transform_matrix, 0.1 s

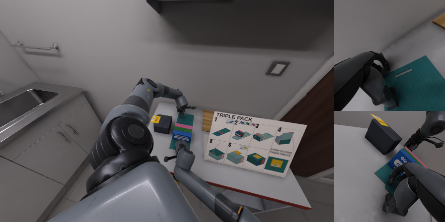R 344 317 0, 5 8 -100, 59 80 10, 12, tips 17 27 107, 26 66 109, 6 44 75, -13 40 67. L 577 573 1, -3 -5 -100, -61 -79 6, 28, tips 17 -16 108, 27 -77 109, 6 -44 75, -13 -40 67. Base. Head 57 43. Camera 94 68 673, 40 62 -68, 84 -55 0
right matrix: -0.806 0.589 0.053 0.344 0.591 0.802 0.082 0.317 0.006 0.098 -0.995 0.000; gripper: 0.012; thumb: 0.017 0.027 0.107; index: 0.026 0.066 0.109; middle: 0.006 0.044 0.075; ring: -0.013 0.040 0.067
left matrix: 0.792 -0.610 -0.034 0.577 -0.611 -0.790 -0.049 0.573 0.003 0.060 -0.998 0.001; gripper: 0.028; thumb: 0.017 -0.016 0.108; index: 0.027 -0.077 0.109; middle: 0.006 -0.044 0.075; ring: -0.013 -0.040 0.067
base: 0.000 0.000 0.000
head: 0.990 0.745

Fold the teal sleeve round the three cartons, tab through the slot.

right matrix: -0.804 0.592 0.058 0.348 0.595 0.800 0.081 0.320 0.002 0.099 -0.995 -0.004; gripper: 0.013; thumb: 0.017 0.025 0.109; index: 0.026 0.067 0.109; ring: -0.013 0.041 0.067
left matrix: 0.790 -0.612 -0.045 0.574 -0.613 -0.788 -0.053 0.570 -0.003 0.069 -0.998 -0.003; gripper: 0.029; index: 0.027 -0.078 0.111
